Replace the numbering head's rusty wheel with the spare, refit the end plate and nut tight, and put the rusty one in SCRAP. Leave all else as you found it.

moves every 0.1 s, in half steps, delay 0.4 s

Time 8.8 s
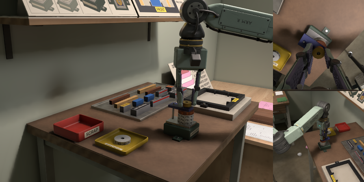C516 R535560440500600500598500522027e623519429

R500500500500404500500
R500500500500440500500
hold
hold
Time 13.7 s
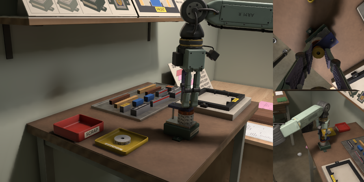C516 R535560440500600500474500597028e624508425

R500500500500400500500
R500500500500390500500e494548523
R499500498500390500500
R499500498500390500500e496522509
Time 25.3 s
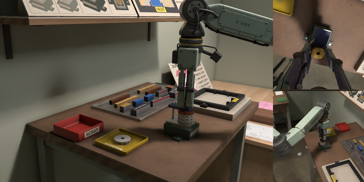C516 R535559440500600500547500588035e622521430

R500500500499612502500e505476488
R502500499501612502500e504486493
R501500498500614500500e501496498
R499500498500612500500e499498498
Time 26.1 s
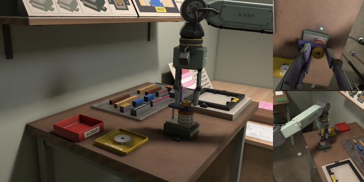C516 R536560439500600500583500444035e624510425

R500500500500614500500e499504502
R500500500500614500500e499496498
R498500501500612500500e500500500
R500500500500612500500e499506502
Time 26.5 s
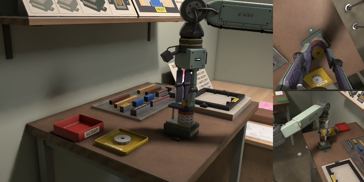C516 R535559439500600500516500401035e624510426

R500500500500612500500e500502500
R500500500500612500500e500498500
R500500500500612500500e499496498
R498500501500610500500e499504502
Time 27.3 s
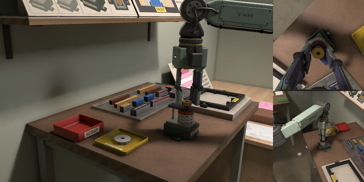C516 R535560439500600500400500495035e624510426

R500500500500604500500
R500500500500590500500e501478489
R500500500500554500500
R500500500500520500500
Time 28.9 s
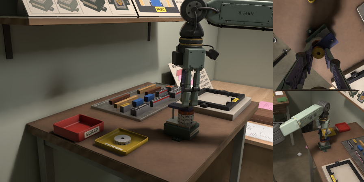C516 R535560440500600500473500596027e624507424

R498500501500390500500
R498500501500390500500e498516507
R498500501500390500500
R500500500500390500500e500502500
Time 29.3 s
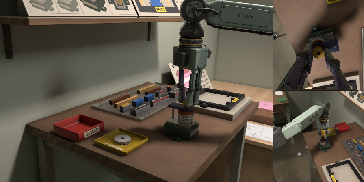C516 R535559439500600500422500562027e623515428

R500500500500388500500e500500500
R499500498500390500500e501494498
R499500498500388500500e500500500
R499500498500388500500e501496498
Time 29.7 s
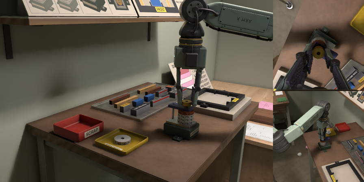C516 R535559439500600500401500485027e623519430

R499500498500390500500e500500500
R499500498500390500500e501494498
R499500498500390500500e500498500
R499500498500390500500e499508502
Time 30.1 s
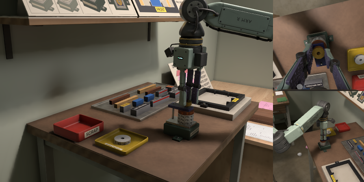C516 R535559440500600500444500417027e623518429

R500500500500390500500e500502500
R500500500500388500500e500502500
R500500500500388500500e502498499
R500500500500392500500e500500500
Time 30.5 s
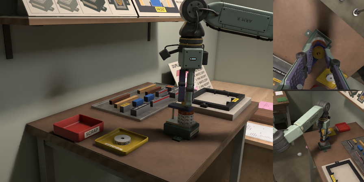C516 R535559440500600500522500403027e623519430

R500500500500388500500e501494498
R500500500500388500500e500500500
R500500500500390500500e499494498
R500500500500392500500e498502501
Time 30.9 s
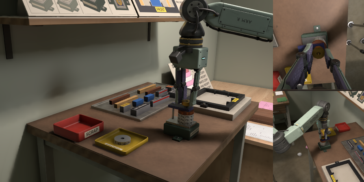C516 R535559440500600500587500450027e623519429

R500500500500390500500e500500500
R500500500500388500500
R500500500500390500500e495524510
R500500500500396500500
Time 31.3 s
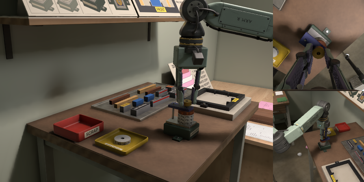C516 R535559440500600500595500530027e623518429

R500500500500434500500
hold
hold
R500500500500500500500
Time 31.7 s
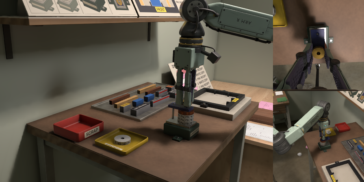C516 R535559440500600500544500590027e622523431

R500500500500500500510
R500500500500500500508
hold
hold
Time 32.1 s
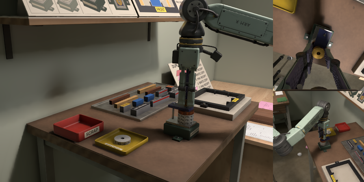C516 R535559440500600500525500597027e622524431

R500500500500506500500
R500500500500542500500
R500500500500582500500
R502500499500600500500
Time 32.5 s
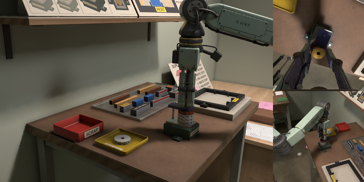C516 R535559440500600500525500597035e622524431

R502500499500604500500
R500500500500604500500e507456481
R500500500500606500500
R500498500500606500500
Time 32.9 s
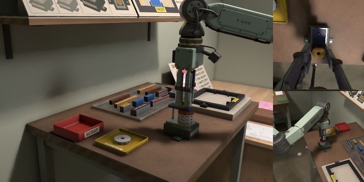C516 R535559440500600500569500573035e623519430

R500500500500604500500e503490495
R500500500500602500500e502500499
R500500500500604500500e501506502
R500500500500604500500e501496498
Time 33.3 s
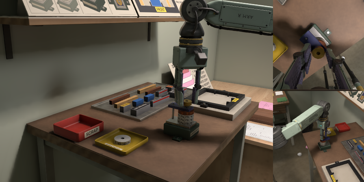C516 R535559439500600500600500503035e624510426

R500500500501604502500e502500499
R500500500500602500500e502500499
R500500500500604500500e499504502
R499500498500606500500e500500500
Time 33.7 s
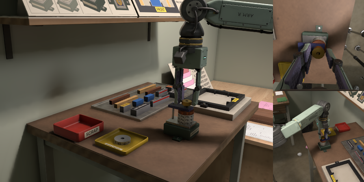C516 R535559439500600500574500432035e624510426

R499500498500604500500e500500500
R500500500500602500500e499496498
R499500502500604500500e499502502
R500500500500604500500e500500500
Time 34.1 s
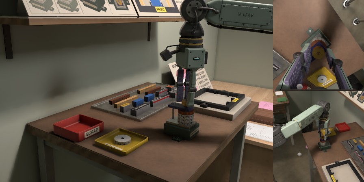C516 R535559439500600500505500400035e624510426

R500500500500606500500e500502500
R500500500500604500500e499496498
R498500501500604500500e501502502
R500500500500606500500e500498500
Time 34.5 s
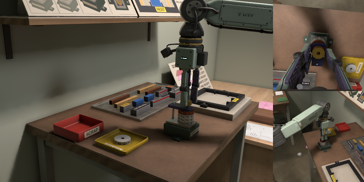C516 R535559439500600500434500424035e624510426

R500500500500604500500e500502500
R501500502500602500500e499506502
R501500502500602500500e499504502
R500500500500604500500e499504502
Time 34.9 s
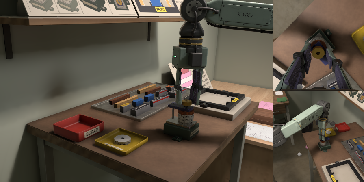C516 R535559439500600500400500493035e624510426

R500500500500606500500e500500500
R500500500500596500500
R500500500500588500500e500482492
R500500500500554500500
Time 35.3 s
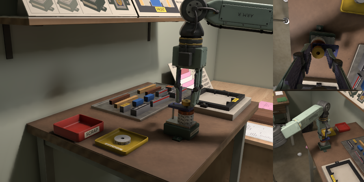C516 R535559440500600500424500565035e624511426

R500500500
hold
R500500500500500500465
R500500500
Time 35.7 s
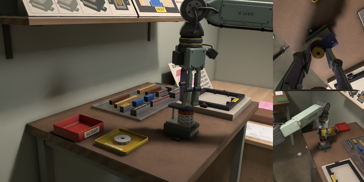C516 R535559440500600500473500596035e624508425

hold
hold
hold
hold
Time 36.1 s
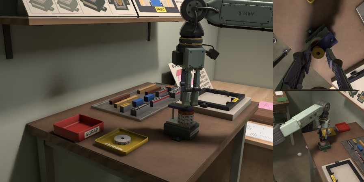C516 R535559440500600500474500597031e624508425

R500500500500492500500e499510504
R500500500500454500500e498526513
R500500500500412500500
R500500500500392500500
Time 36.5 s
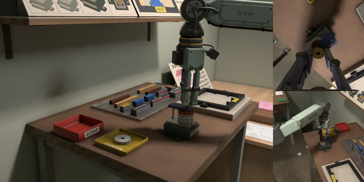C516 R535559440500600500474500597027e624508424

R500500500500390500500
R500500500500388500500e495526512
R500500500500390500500e497512505
R500500500500388500500e497512505
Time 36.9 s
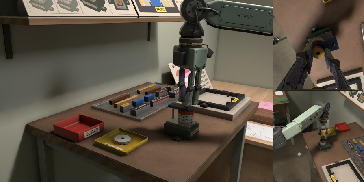C516 R535559440500600500429500570027e624515428

R500500500500388500500e500502500
R500500500500388500500e500500500
R500500500500390500500e501494498
R500500500500388500500e500500500
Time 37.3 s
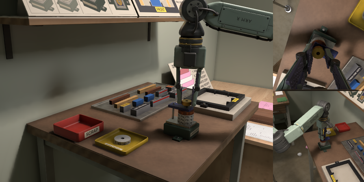C516 R535559439500600500400500495027e623519430

R500500500500388500500e501494498
R500500500500388500500e500500500
R500500500500388500500e502498499
R500500500500388500500e500500500
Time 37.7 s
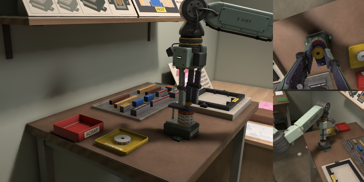C516 R535559439500600500436500423027e623519429

R500500500500390500500e501496498
R500500500500388500500e501506502
R500500500500390500500e502498499
R500498500500386500500
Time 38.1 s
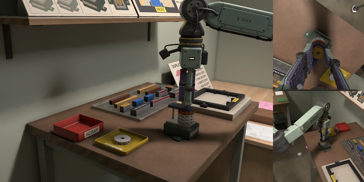C516 R536559439500600500513500401027e623518429

R500496500500390500500e500500500
R500496500500390500500e499496498
R500494500500398500500e503488495
R500498500500432500500e502484493
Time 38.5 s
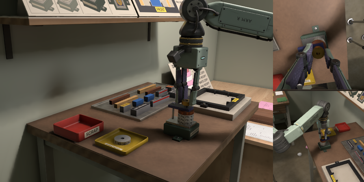C516 R536559439500600500582500443027e623519430

hold
hold
hold
R500490500
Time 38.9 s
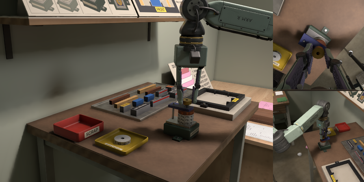C516 R535558439500600500600500508027e623517429

R503482503500498500500
R522476517500490500500
R544476535500484500500
R563486550498480501500e544500479
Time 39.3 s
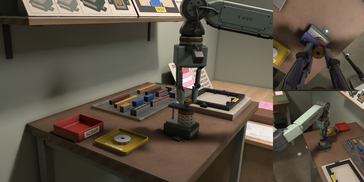C516 R536558439500600500600500510027e623516428

R574500562500476500500e552492470
R574524560500474500500
R565548552502474499500e544520481
R544578535501476498500e535516484
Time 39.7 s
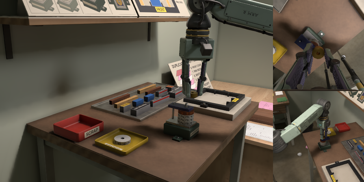C516 R544553446500600500598500520027e629516426

R525592520501476498500e525528493
R510590507500476500500
R502580501501478502500
R500554500
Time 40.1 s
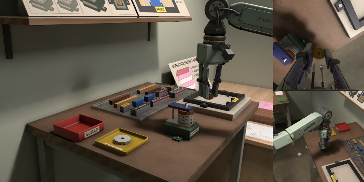C516 R557563457500600500592500538027e639519421

R500530500500496500500
R500514500
R499510498500500500511
hold
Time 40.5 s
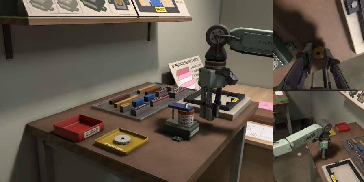C516 R559580458500600500586500551027e641528422

R500500500
hold
hold
hold
